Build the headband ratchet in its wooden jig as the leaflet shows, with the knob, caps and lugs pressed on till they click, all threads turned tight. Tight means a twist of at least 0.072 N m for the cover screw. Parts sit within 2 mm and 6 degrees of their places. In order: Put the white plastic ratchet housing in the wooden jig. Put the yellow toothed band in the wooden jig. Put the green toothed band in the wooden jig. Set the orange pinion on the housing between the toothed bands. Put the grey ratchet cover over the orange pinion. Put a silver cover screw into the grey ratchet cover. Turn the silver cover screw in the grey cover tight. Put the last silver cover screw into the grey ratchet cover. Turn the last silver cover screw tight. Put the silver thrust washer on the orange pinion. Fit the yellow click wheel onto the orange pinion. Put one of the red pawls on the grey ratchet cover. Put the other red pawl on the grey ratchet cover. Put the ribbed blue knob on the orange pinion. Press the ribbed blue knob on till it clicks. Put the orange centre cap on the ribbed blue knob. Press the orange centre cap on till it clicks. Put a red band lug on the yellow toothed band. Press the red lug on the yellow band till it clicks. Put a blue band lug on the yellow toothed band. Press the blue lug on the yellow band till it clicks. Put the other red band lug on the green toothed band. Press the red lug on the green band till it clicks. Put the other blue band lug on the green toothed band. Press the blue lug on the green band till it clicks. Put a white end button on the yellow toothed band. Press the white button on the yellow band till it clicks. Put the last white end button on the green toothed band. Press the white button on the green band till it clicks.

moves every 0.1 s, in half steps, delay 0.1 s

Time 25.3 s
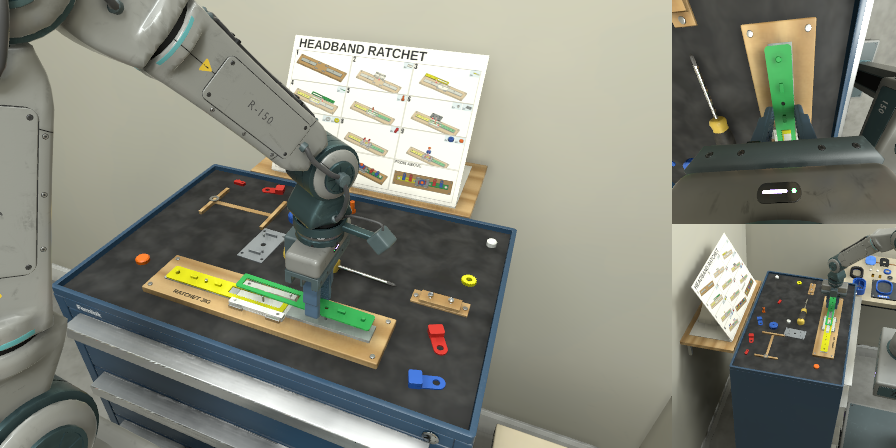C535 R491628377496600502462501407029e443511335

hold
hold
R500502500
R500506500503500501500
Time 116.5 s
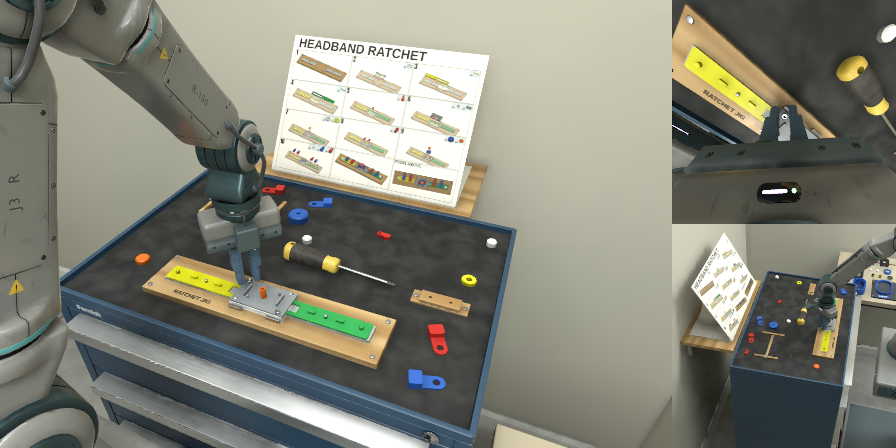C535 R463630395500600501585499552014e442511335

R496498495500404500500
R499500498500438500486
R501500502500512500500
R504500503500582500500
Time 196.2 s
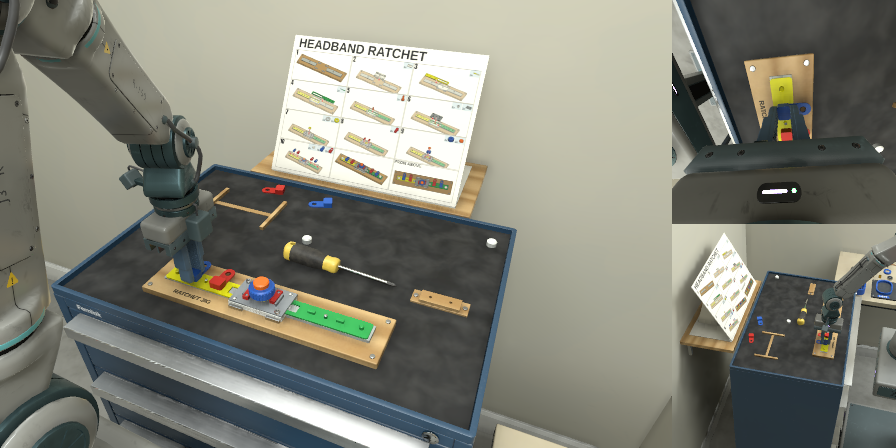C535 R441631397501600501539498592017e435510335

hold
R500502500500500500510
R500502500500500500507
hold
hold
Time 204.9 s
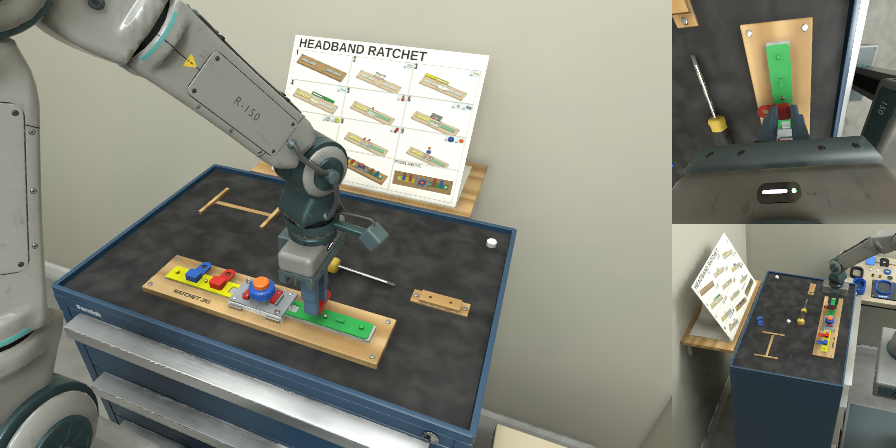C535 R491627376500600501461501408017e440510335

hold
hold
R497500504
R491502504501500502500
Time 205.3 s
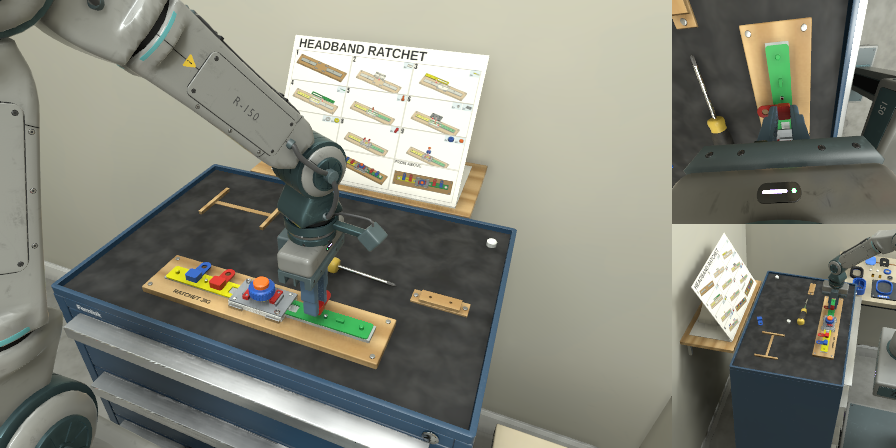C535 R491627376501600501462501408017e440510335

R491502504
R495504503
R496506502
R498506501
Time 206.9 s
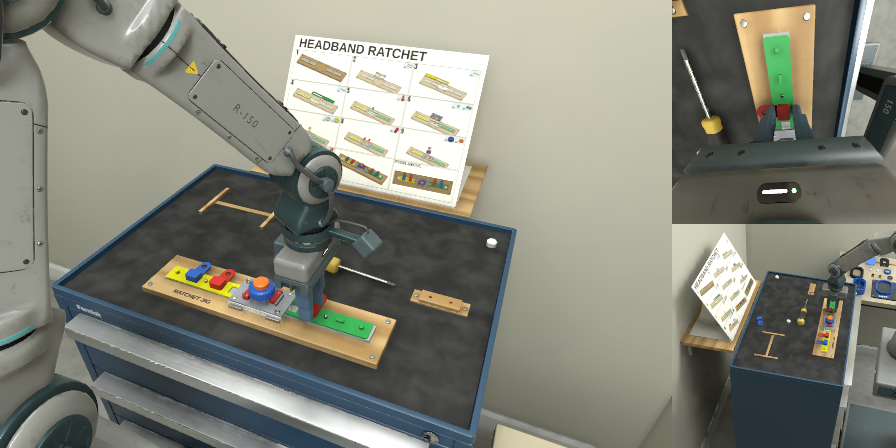C535 R489630377500600501462501408024e440511336

R500484500
R500490500
R502496499
hold
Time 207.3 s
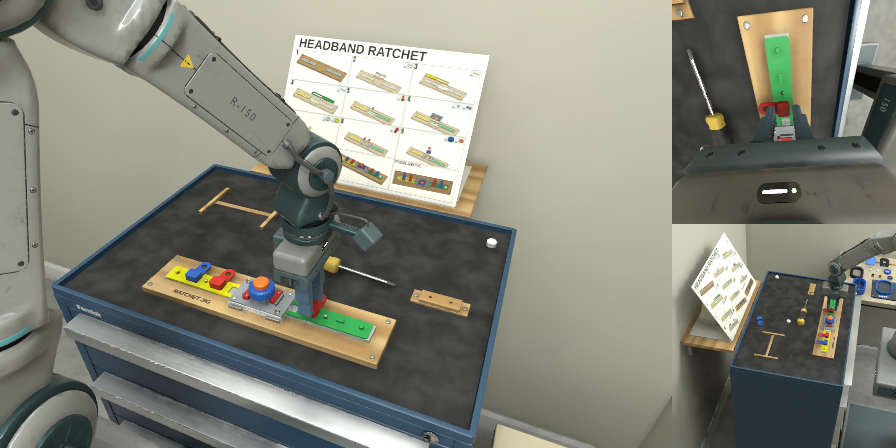C535 R489627377500600501461501408024e439510335

hold
R500500500500500500483
hold
hold
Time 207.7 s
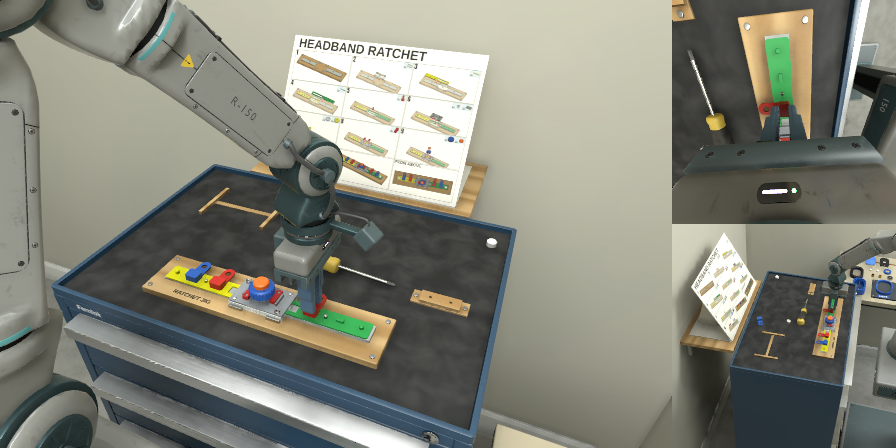C535 R489627377500600501462501408004e439510335

hold
R500502500
R500508500
R500514500
R500520500
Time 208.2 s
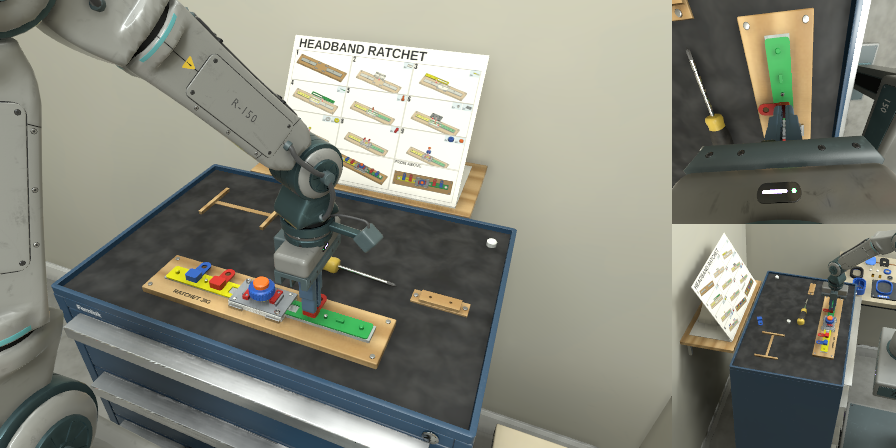C535 R489628377500600501462501408004e439510335

R500526500
R500530500
R500536500
hold
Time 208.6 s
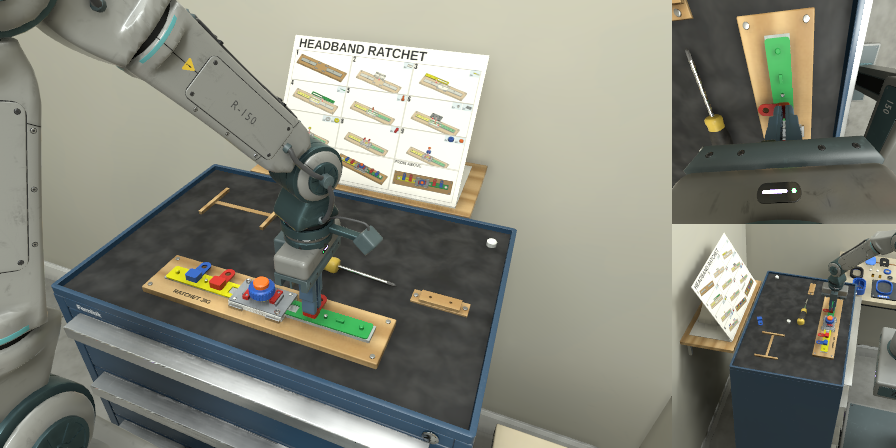C535 R489629377500600502462502408004e440510336

R504502503500500500500
hold
hold
hold
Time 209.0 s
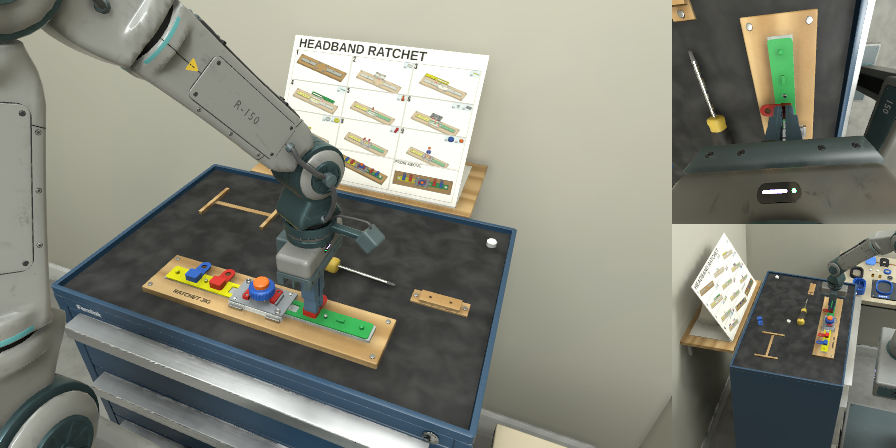C535 R490629378500600502462502408004e440511336

hold
hold
R500488518498486501500
R500476542498470501500
R504480576500450500500
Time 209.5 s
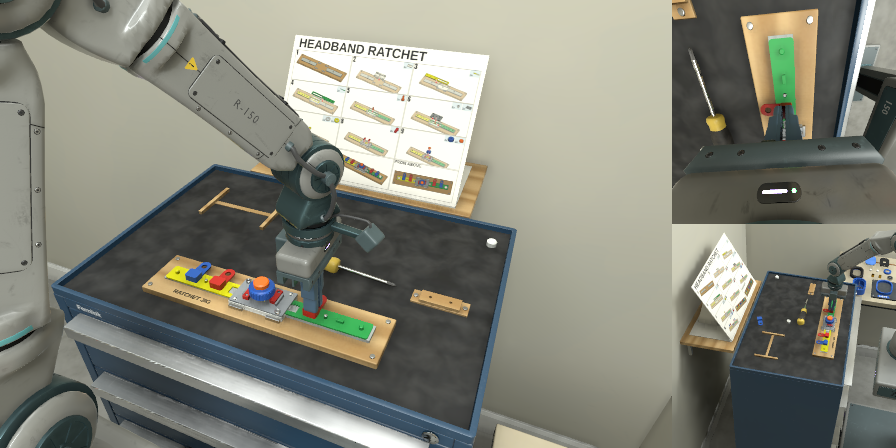C535 R490627380500600501468501405004e440511337

R505494602499432498528
R508502616499422498500
R507500619500420500500
R506498617500422500500
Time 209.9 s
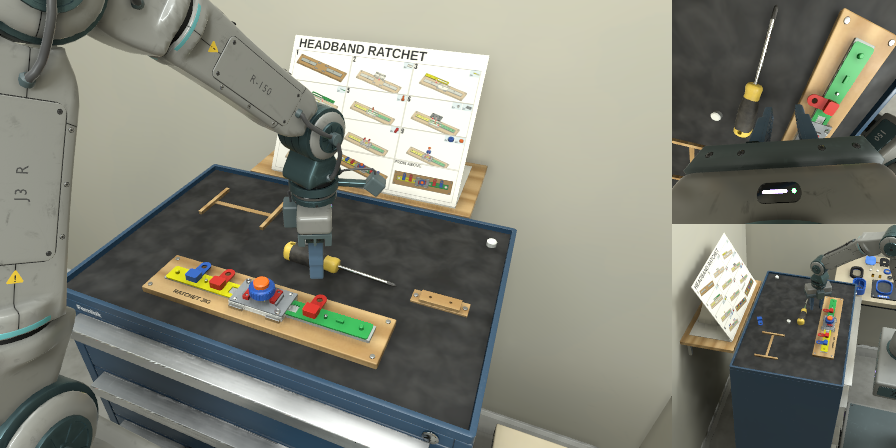C535 R491625403500600500519500402032e444517351

R506500617500422500500
R506502617500420500500
R506502617502420499500
R506500617502422499500
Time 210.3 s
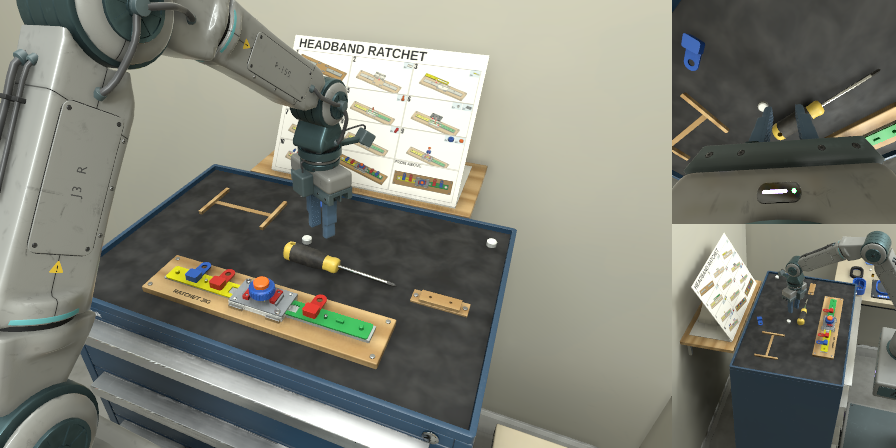C535 R492625428500600500572500430032e451527365

R506500617500422500500
R505504611500424500500
R506508599502432499500
R505518571502448499500
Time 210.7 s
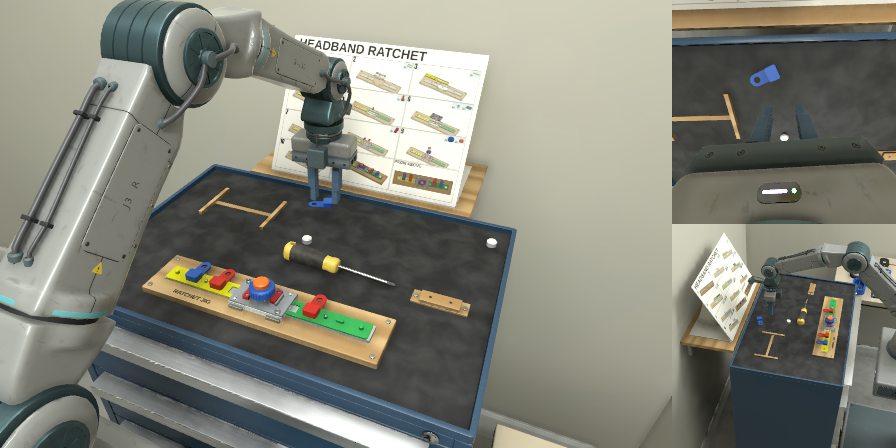C535 R493625450500600500597500474032e457539376

R503526543502466499500
R501520520502482499500
hold
hold
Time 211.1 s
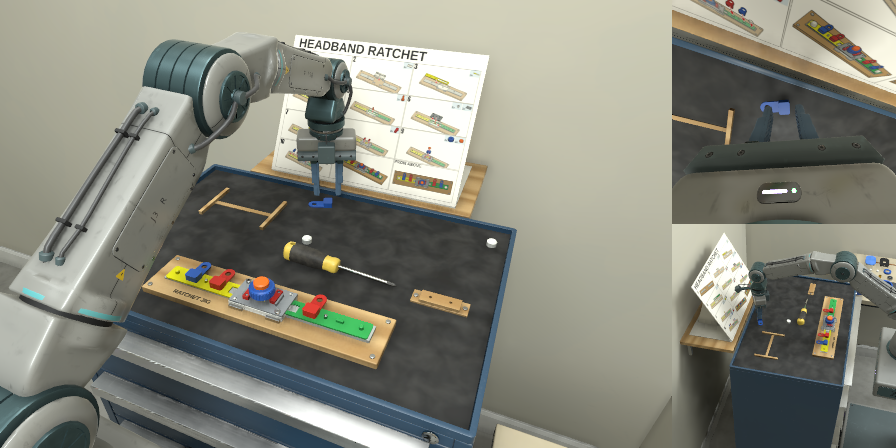C535 R494630461501600500600499503032e460549383

hold
R500510496500504500500
R501518493
R500520496500504500500
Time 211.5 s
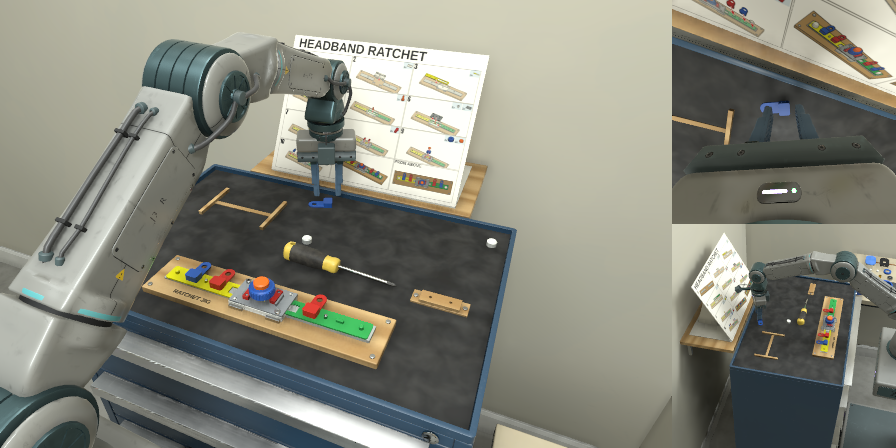C535 R494631460501600501600499501032e460549383

R501518497
R499514498
R500508500
hold
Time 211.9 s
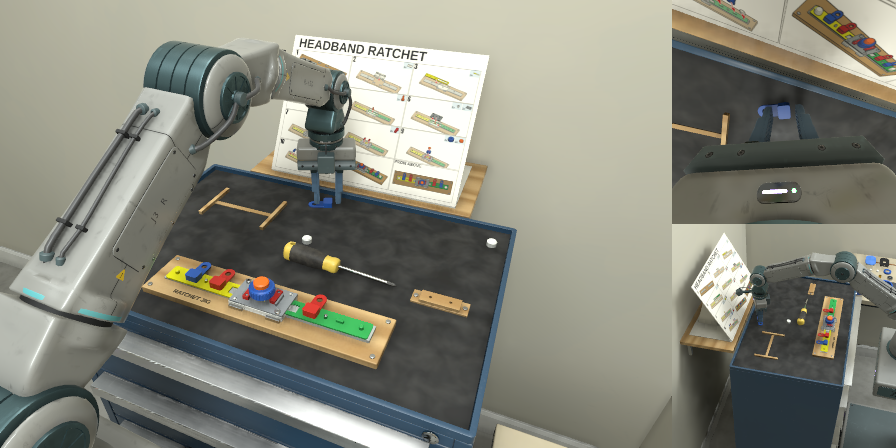C535 R494634460501600501600499500032e460549383

hold
hold
R500500500500500500468
hold
hold
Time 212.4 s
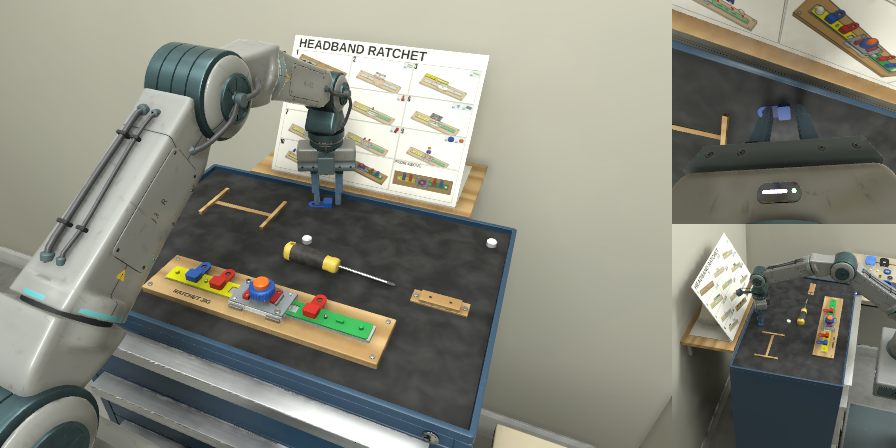C535 R494635460501600501600499500019e460550383

hold
R501496497
R501476493500504500500
R502452481501514502500
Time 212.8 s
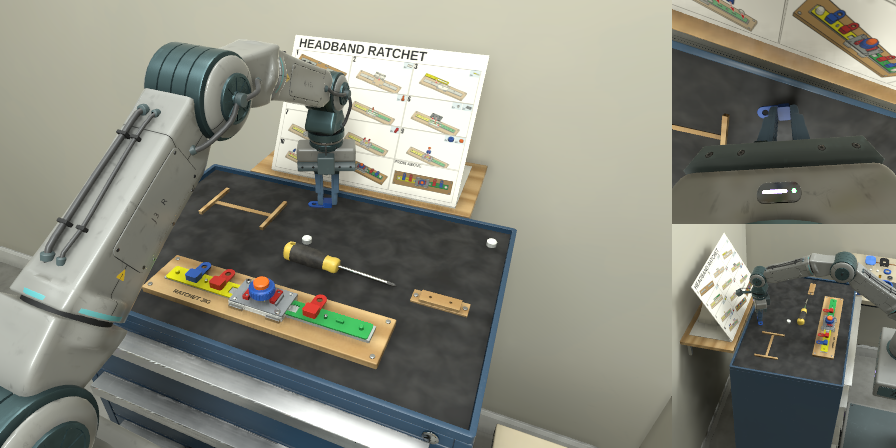C535 R494634460501600501600499500017e460549382

R504446449501536502500
R508454416500556500500
R509470395500568500500
R508488389500570500500
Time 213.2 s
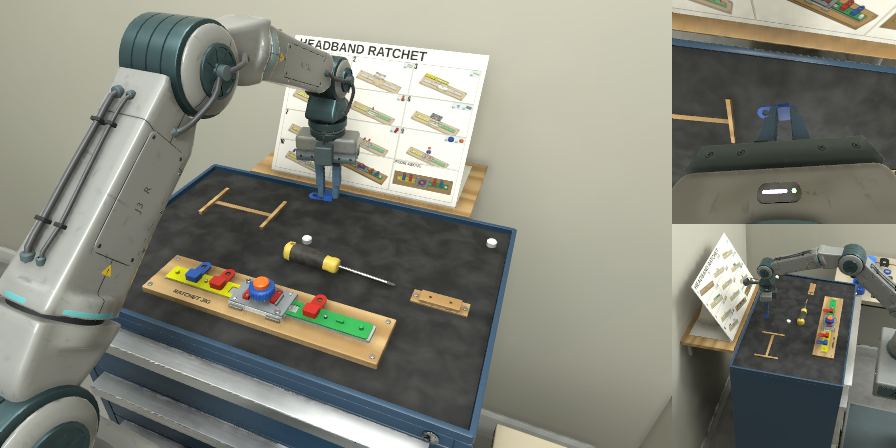C535 R495625450500600501597500475017e458538375

R509498387500570500500
R509500387500570500500
R509500387499570503500
R511500386499570503500
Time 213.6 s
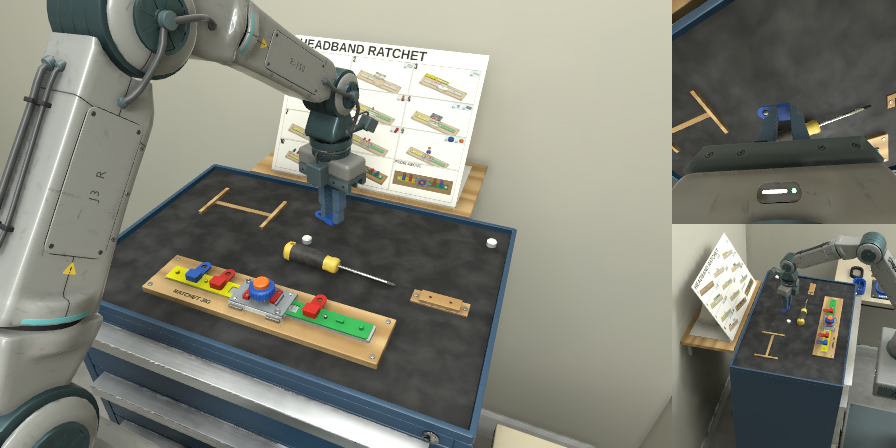C535 R497623425501600502571501429017e452524360

R512500387500570500500
R510498388500570500500
R508498387498570501500
R510500388498570501500
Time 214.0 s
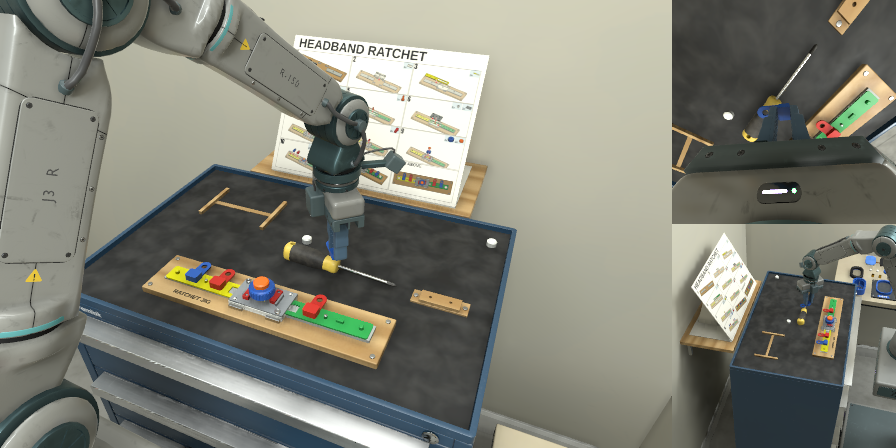C535 R499623400501600502525502403017e447516348

R511502395500566500500
R509504404500560500500
R504512431498546501500
R505522460498530501500
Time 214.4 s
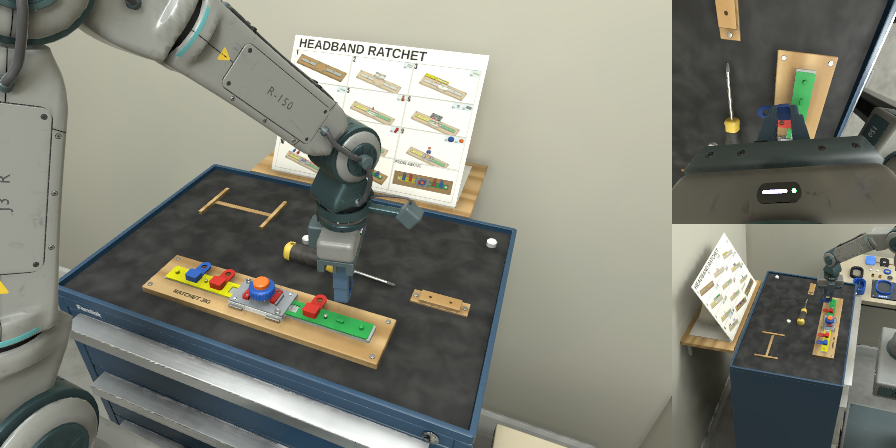C535 R501624377501600502475502403017e444512337

R503518483498514501500
R502506495500504500500
hold
hold
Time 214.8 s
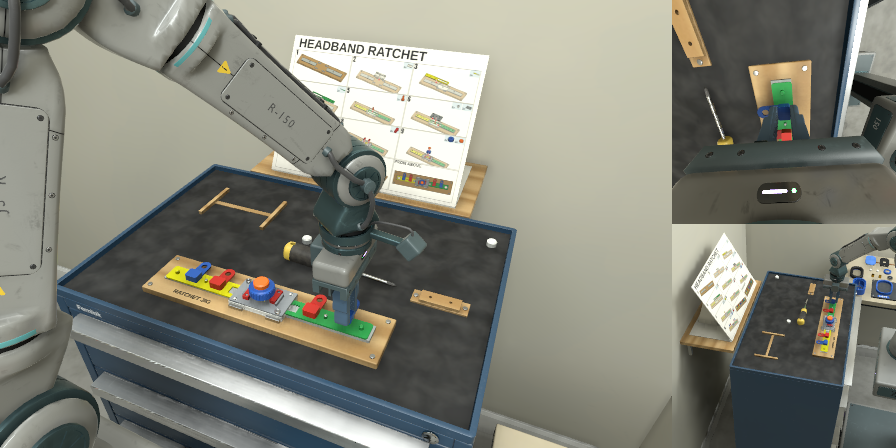C535 R502627372500600501461501408017e445512337

R495500503500500500500
R489502505
R489502505
R495504503
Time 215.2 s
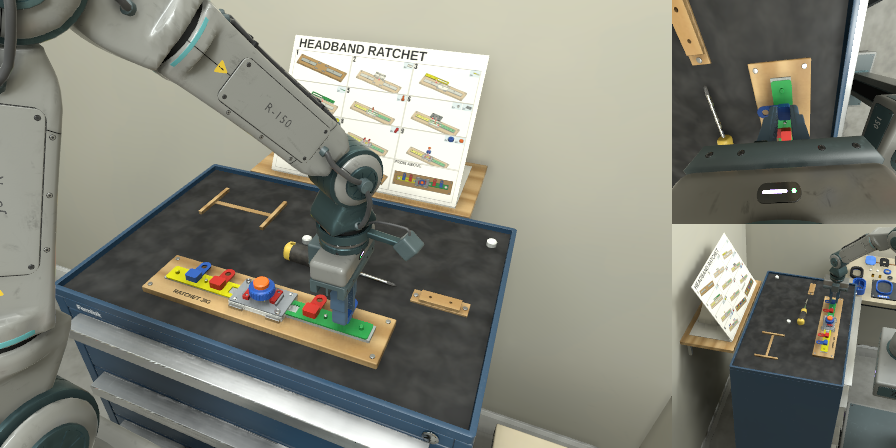C535 R500627373501600501461501408017e444511336

R498506501
R498506501
R500506500
R500508500
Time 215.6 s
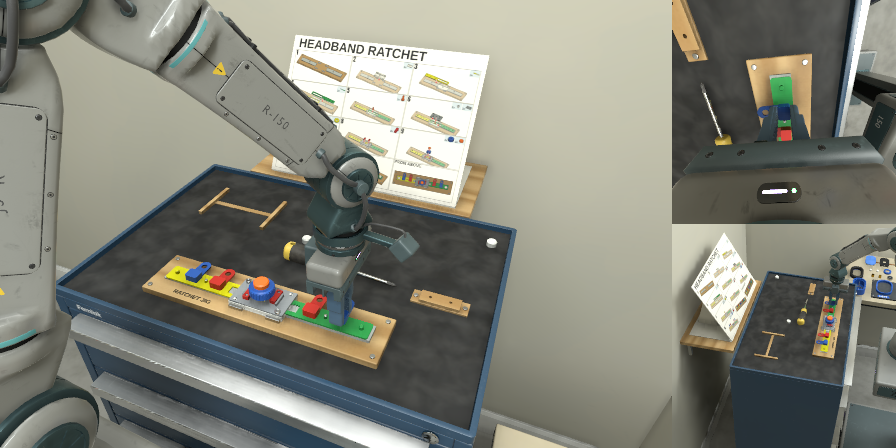C535 R500628373500600501461501408017e444512337

R500508500
R500506500
hold
hold
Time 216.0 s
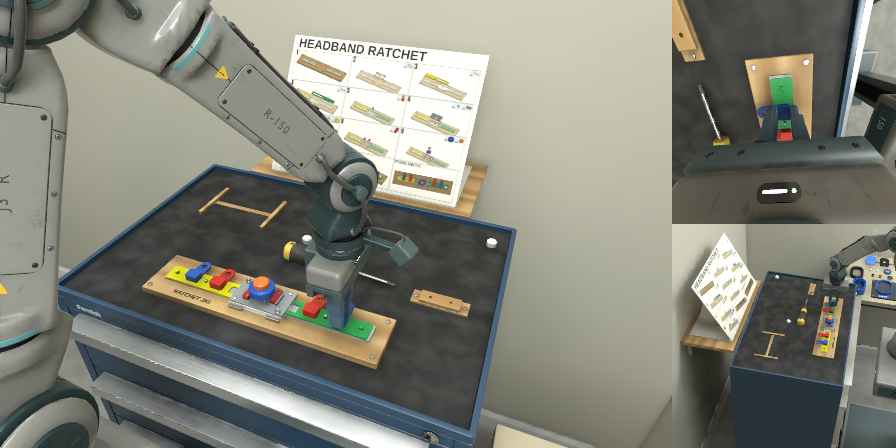C535 R500630373501600501461501408017e445512338

R500502500500502500510
R500502500500502500507
R500500500500500500500
hold
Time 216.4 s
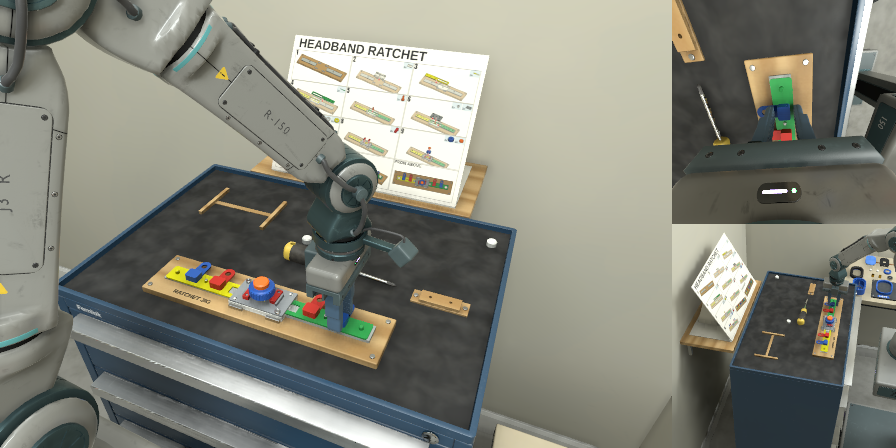C535 R500630373500600501460501408024e445512338

R500494500
R500486500
R499484498
hold
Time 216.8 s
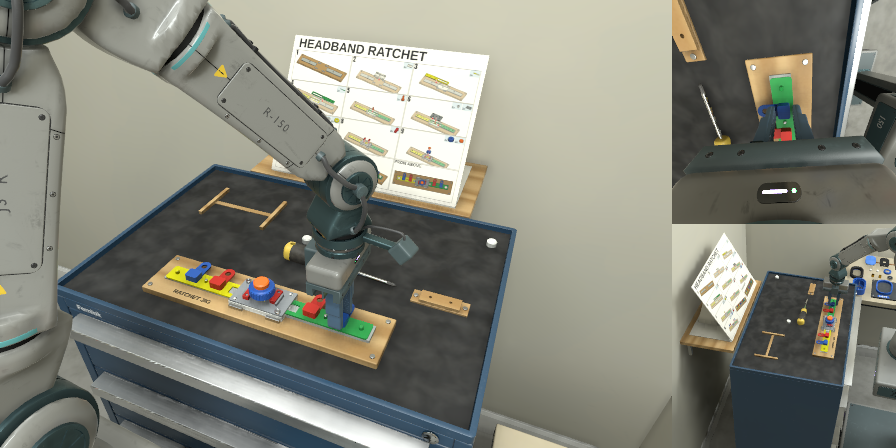C535 R500629373500600501461501408024e444512337

R500498500
R501500502500500500483
hold
hold
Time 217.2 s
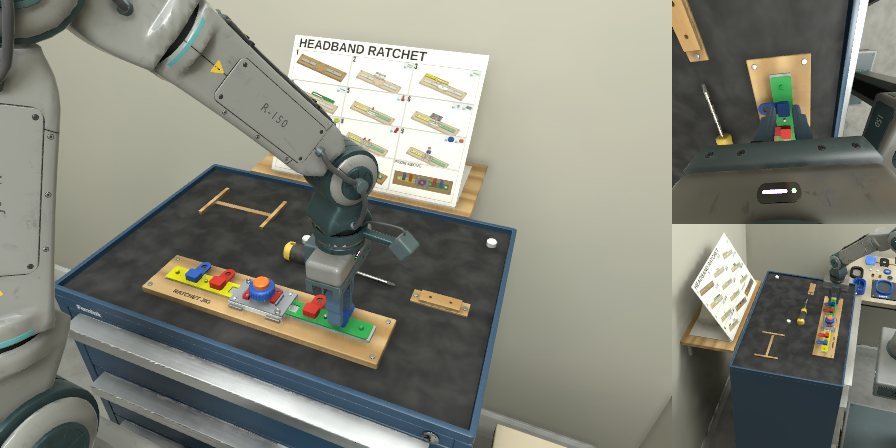C535 R500627373501600501461501408009e444511336

hold
hold
R500506500
R500514500
R500520500
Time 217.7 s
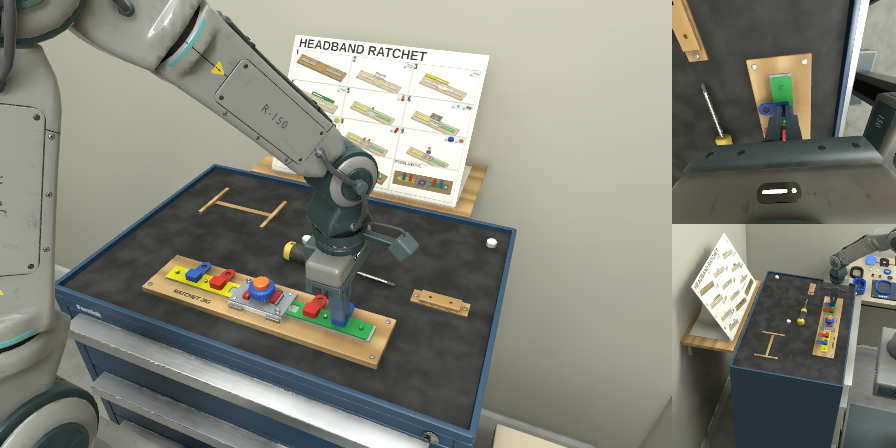C535 R500628373501600501461501408004e444512337

R500526500
R500532500
R500536500
hold
